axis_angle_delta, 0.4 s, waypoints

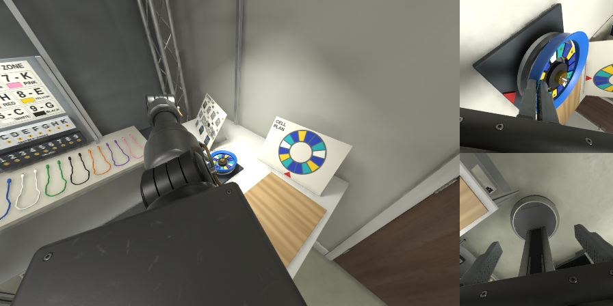R 304 -88 332, 0 0 -100, 0 -100 0, 110. L 224 741 89, 64 -22 -74, 69 -25 68, 4. Base. Head 67 41. Camera 83 78 721, 29 69 -66, 92 -39 0

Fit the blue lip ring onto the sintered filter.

right position: 0.0 0.0 0.0
left position: -0.2 0.0 -0.5; rotation: -0.02 0.68 -0.74 0.7; gripper: 0.0
base: 0.0 0.0 0.0
